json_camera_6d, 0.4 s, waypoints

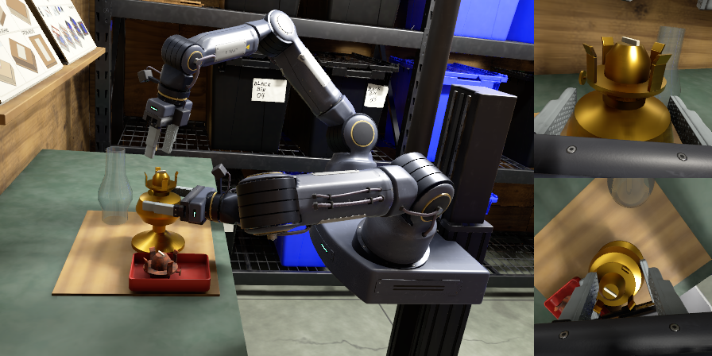R -246 -65 1142, -30 88 37, 42 -22 88, 54. L -249 45 1149, -98 -13 16, 20 -30 93, 99. Camera 561, 11 -94 -32
{"right": {"position": [-0.246, -0.065, 1.142], "rotation": [-0.856, -0.422, 0.300, 0.419, -0.223, 0.880], "gripper": 0.054}, "left": {"position": [-0.249, 0.045, 1.149], "rotation": [0.077, -0.945, -0.318, 0.198, -0.298, 0.934], "gripper": 0.099}}

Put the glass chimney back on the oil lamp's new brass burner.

{"right": {"position": [-0.263, -0.091, 1.173], "rotation": [-0.807, -0.590, -0.025, 0.178, -0.283, 0.943], "gripper": 0.062}, "left": {"position": [-0.249, 0.046, 1.149], "rotation": [0.075, -0.945, -0.317, 0.195, -0.298, 0.934], "gripper": 0.089}}
